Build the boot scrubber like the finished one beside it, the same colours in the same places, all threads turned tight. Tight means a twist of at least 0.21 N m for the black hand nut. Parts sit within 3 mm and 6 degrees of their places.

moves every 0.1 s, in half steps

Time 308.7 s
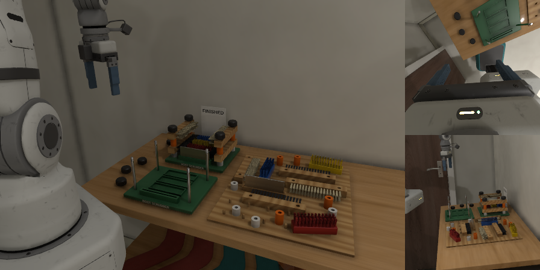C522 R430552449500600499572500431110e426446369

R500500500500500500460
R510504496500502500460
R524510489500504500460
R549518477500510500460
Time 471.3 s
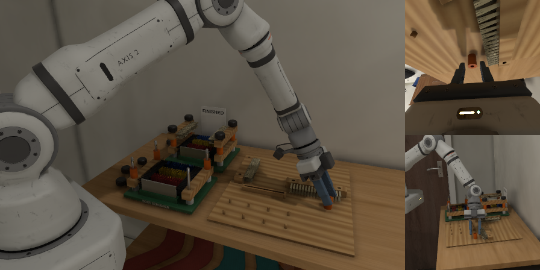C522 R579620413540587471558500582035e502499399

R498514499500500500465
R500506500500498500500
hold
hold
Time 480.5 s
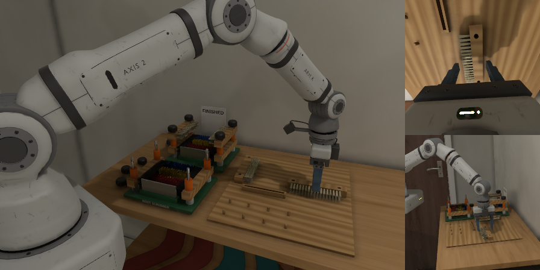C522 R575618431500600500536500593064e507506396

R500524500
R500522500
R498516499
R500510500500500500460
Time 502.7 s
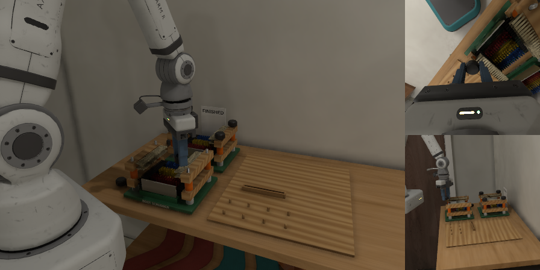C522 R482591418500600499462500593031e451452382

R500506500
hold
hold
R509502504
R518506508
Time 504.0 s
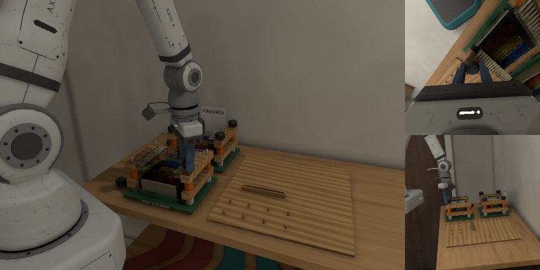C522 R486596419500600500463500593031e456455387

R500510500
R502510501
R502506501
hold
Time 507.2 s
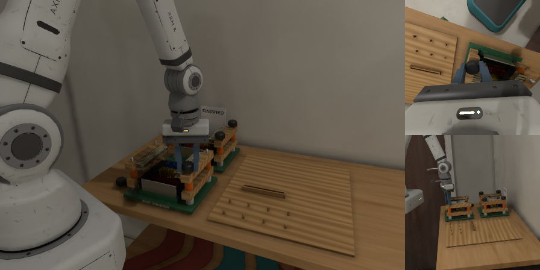C522 R486598419500600500401500514031e457456388

R499500502500600500510
R499500502500562500500
R499500502502514501500
R500500500500456500500
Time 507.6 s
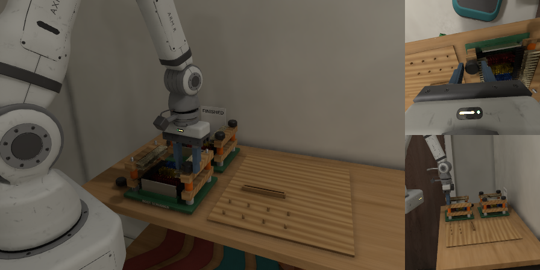C522 R486598420500600500412500548041e457456388

R501500498500412500500
R500500500500394500500
R500500500501392498500
R500498500501392498500
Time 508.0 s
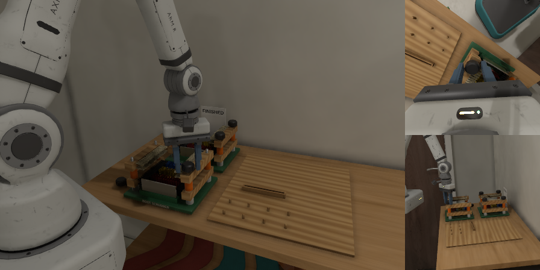C522 R486598420500600500402500478041e457456388

R500498500500392500500
R500500500498390499500
R500500500498390499500
R498500499500392500500
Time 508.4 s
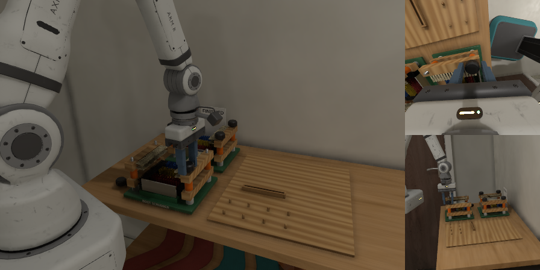C522 R486598420500600500459500409041e457456388

R500500500500392500500
R500500500500390500500
R500500500498390499500
R500500500498392499500
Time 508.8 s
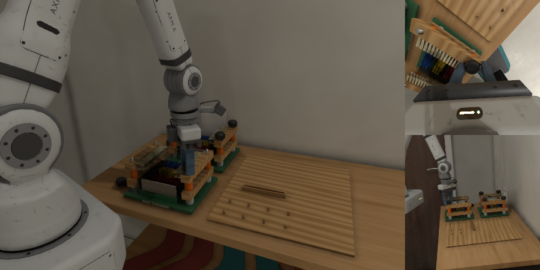C522 R486598419500600500538500408041e457456388

R500498500500392500500
R500498500500390500500
R500500500500390500500
R500500500500392500500
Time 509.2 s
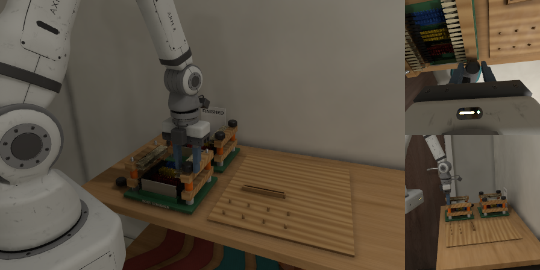C522 R486598420500600500594500465041e457456388

R500500500500392500500
R500500500499392497500
R500500500499390497500
R500500500500390500500
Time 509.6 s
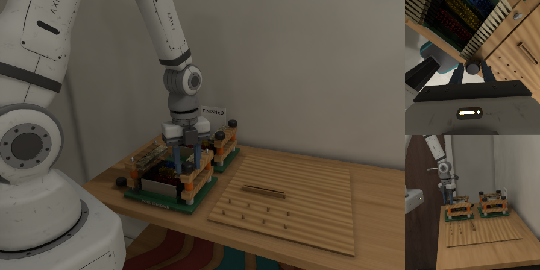C522 R486598420500600500594500535041e457456388

R500498500500392500500
R500500500500392500500
R498500499500390500500
R501500498500390500500
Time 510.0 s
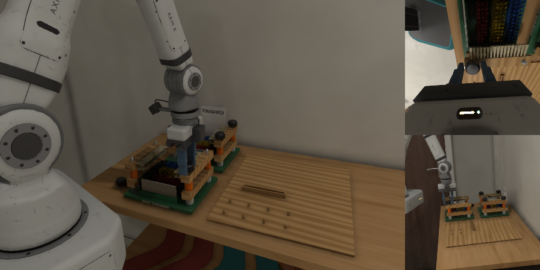C522 R486598420500600500528500596041e457456388

R501498498501392498500
R500500500501392498500
R500500500498398499460
R500500500498436499500
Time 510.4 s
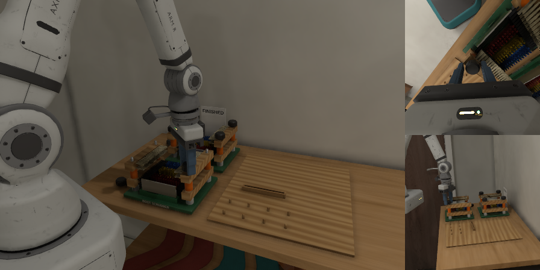C522 R486598419500600500455500589037e457456388

R500500500500476500500
hold
hold
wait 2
R500500500502546501500
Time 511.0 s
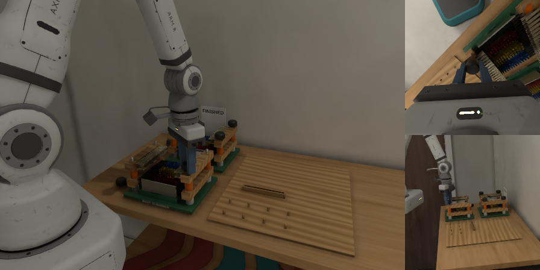C522 R486598420500600500451500587030e457456388

R500500500502592501500
R500500500502608501500
R500500500502608501500
R498500499502608501500
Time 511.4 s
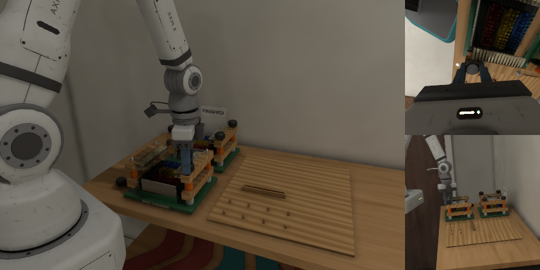C522 R486598420500600500512500599030e457456388

R498500499502610501500
R498500499502610501500
R498500499502610501500
R498500499502610501500
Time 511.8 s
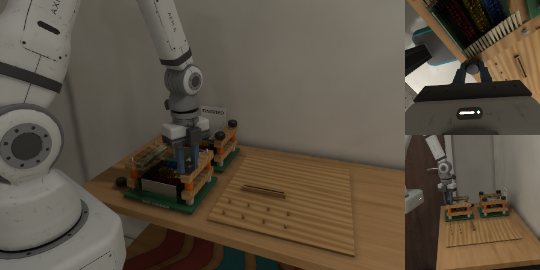C522 R486598420500600500587500550030e457456388

R498500499500610500500
R498500499500610500500
R498500499500610500500
R498500499500608500500
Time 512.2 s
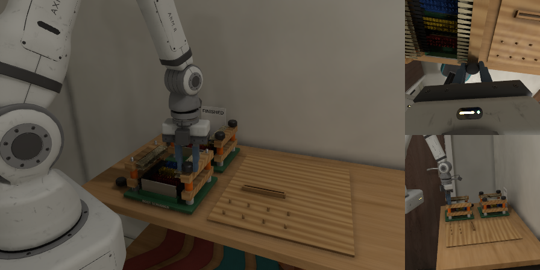C522 R486598420500600500595500470030e457456388

R498500499502608501500
R498500499500610500500
R498500499500610500500
R498500499502610501500
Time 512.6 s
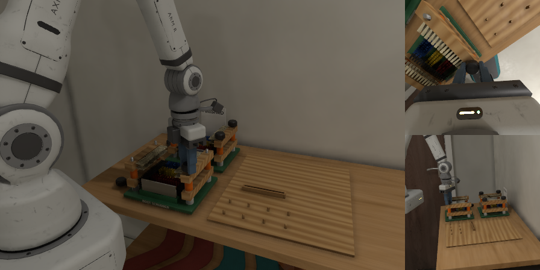C522 R486598420500600500553500415030e457456388

R498500499502610501500
R498500499502610501500
R498500499502608501500
R498500499502608501500
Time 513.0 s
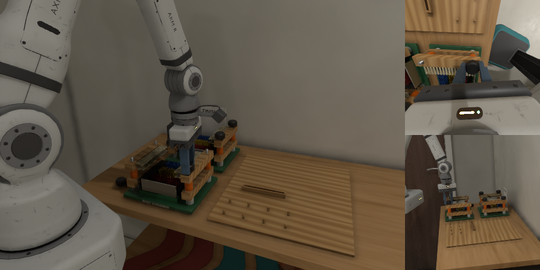C522 R486598420500600500464500407030e457456388

R498500499502610501500
R498500499502610501500
R498500499502610501500
R498500499502610501500
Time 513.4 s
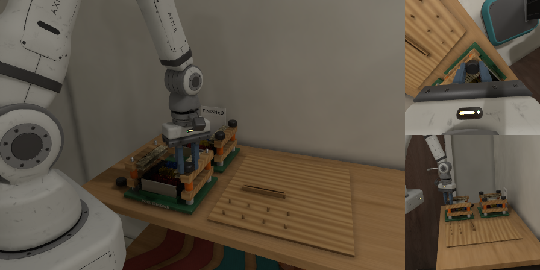C522 R486598419500600500407500463030e457457388

R498500499500610500500
R498500499500608500500
R498500499500602500510
R498500499500564500500
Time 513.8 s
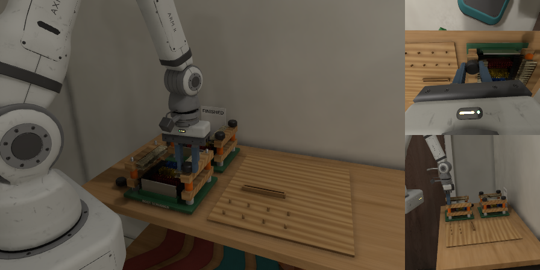C522 R486598420500600500409500541030e457456388

R498498499500514500500
R500498500500456500500
R501500503500412500500
R502500501500394500500
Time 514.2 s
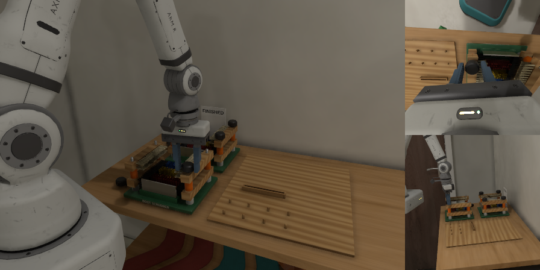C522 R486598420500600500402500518040e457456388

R500500500500392500500
R498500499500390500500
R500500500500390500500
R500500500500392500500
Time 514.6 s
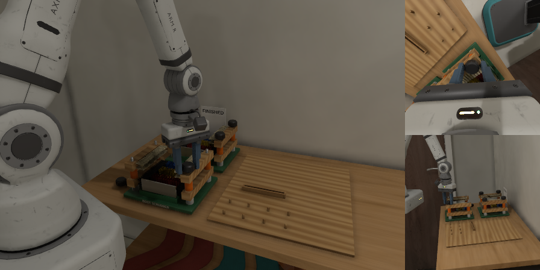C522 R486598420500600500420500441040e457456388

R500500500500392500500
R500500500501390498500
R500498500501390498500
R500498500500392500500
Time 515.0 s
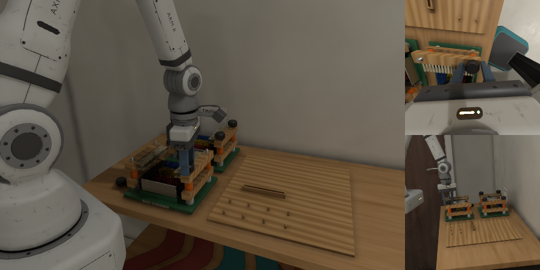C522 R486598420500600500489500401040e457456388

R500500500498392499500
R500500500498390499500
R500500500500390500500
R500500500500392500500
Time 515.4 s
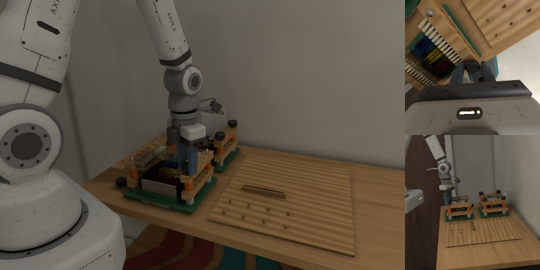C522 R486598420500600500565500424040e457456388

R501500498498392499500
R500500500498390499500
R500500500500390500500
R500500500500392500500
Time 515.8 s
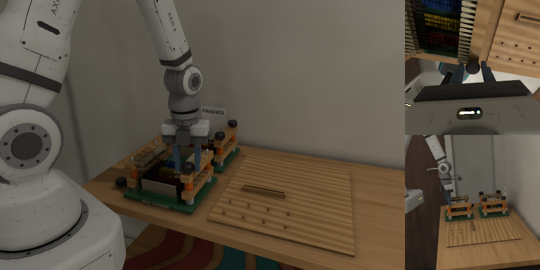C522 R486598420500600500600500496040e457457388

R500498500500392500500
R500498500500392500500
R500500500501392498500
R500500500501390498500
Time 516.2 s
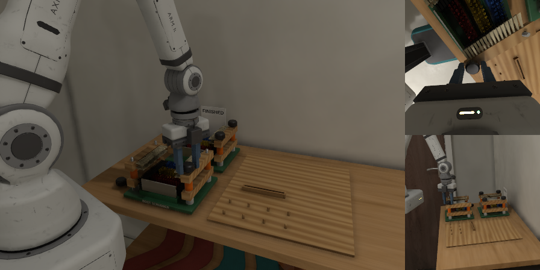C522 R486598420500600500572500570040e457456388

R498500499500390500500
R500500500498392499500
R500500500498392499500
R500500500500390500500
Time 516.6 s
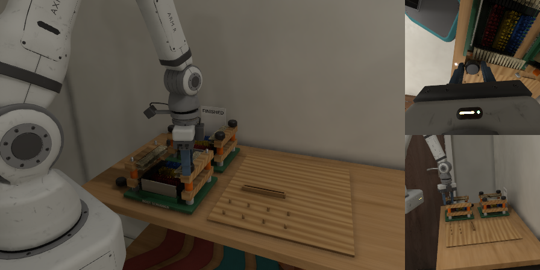C522 R486598420500600500498500600040e457457388

R500500500500398500460
R501500498500436500500
R500498500500476500500
hold
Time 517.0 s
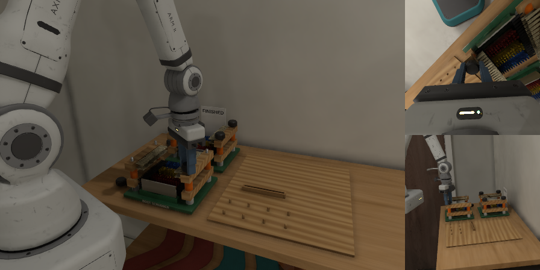C522 R486598420500600500451500587031e457457388

hold
hold
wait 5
R500498500500544500500
R500498500502590501500
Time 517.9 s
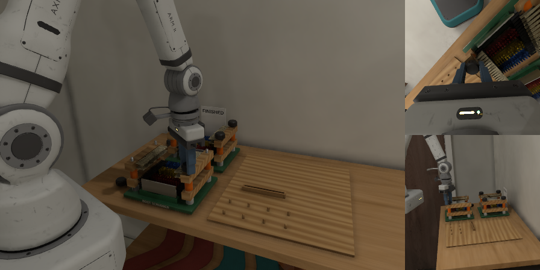C522 R486598420500600500462500592030e457457388

R500498500502608501500
R500498500500610500500
R500498500500610500500
R498498499502610501500
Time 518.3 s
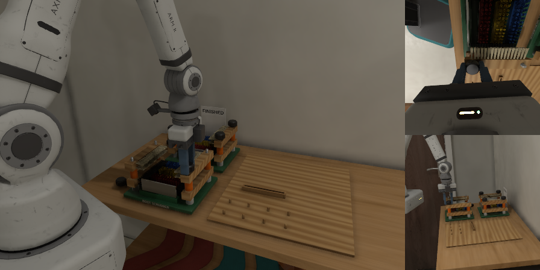C522 R486598420500600500541500591030e457457388

R498498499502610501500
R498498499500608500500
R499498497500608500500
R499498497500610500500
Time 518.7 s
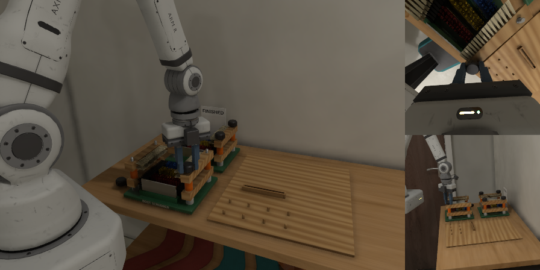C522 R486598420500600500595500532030e457457388

R499498497500610500500
R498498499502610501500
R498498499502610501500
R498498499500610500500
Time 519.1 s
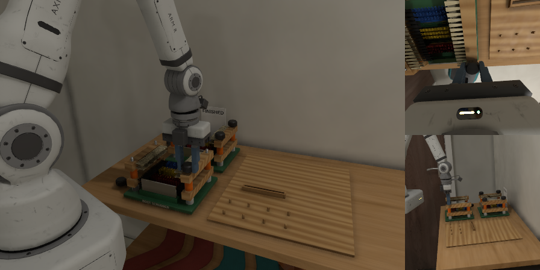C522 R486598420500600500592500461030e457457388

R496498498500610500500
R496498498502610501500
R496498498502608501500
R496498498502608501500
